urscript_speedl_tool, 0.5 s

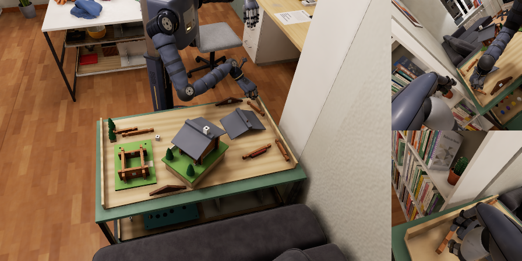R 311 1062 1226, 19 98 3, 74 -13 -66, 14, tips 15 33 123, 24 62 125, 6 63 124, -10 40 65, -21 39 58. L 287 765 1513, 2 97 -26, -8 26 96, 96, tips 15 12 123, 21 -106 124, 4 -106 125, -13 -107 122, -28 -104 102. Base. Camera 1144, 0 74 67, 100 1 0

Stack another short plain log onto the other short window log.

speedl(in_tool([0.001, 0.028, -0.006, 0.37, -0.31, -1.06]), a=5) # right
rq_move(217) # right
set_thumb([0.000, -0.008, 0.005]) # right
set_index([0.000, 0.002, 0.003]) # right
set_middle([0.000, 0.002, 0.003]) # right
set_ring([0.000, 0.000, 0.008]) # right
set_little([0.001, 0.000, 0.007]) # right
speedl(in_tool([0.000, 0.000, 0.000, 0.00, 0.00, 0.00]), a=5) # left
rq_move(0) # left
set_thumb([0.000, 0.000, 0.000]) # left
set_index([0.000, 0.000, 0.000]) # left
set_middle([0.000, 0.000, 0.000]) # left
set_ring([0.000, 0.000, 0.000]) # left
set_little([0.000, 0.000, 0.000]) # left
set_base([0.000, 0.000, 0.000])
